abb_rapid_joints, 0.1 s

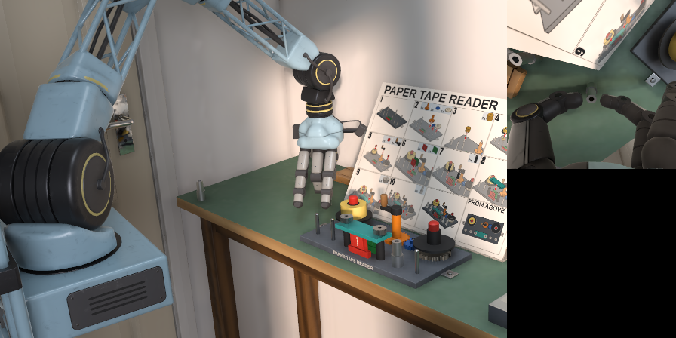R joints -48 48 -34 95 34 47 136, 715 289 44, 1 0 -100, -74 -67 -1, 27, tips 0 -26 158, 30 125 157, 0 24 160, -30 124 157. Torso joints 459. Base. Camera -125 -1006 621, 43 85 -32, 87 -48 -9
MoveAbsJ [-47.6,48.3,-34.4,94.9,34.4,47.2,136.1], vmax, fine, tool0;
g_MoveTo 27.4;
Set_thumb [0.0,-26.5,157.6];
Set_index [30.3,124.8,156.9];
Set_middle [0.0,24.2,160.0];
Set_ring [-30.3,124.5,156.8];
Set_torso [458.8];
Set_base [0.0,0.0,0.0];

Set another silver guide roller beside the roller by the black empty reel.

MoveAbsJ [-47.2,49.2,-33.7,95.0,35.1,46.0,135.7], vmax, fine, tool0;
g_MoveTo 27.8;
Set_thumb [0.0,-26.4,157.7];
Set_index [30.3,124.9,157.1];
Set_middle [0.0,24.8,159.6];
Set_ring [-30.3,124.2,157.2];
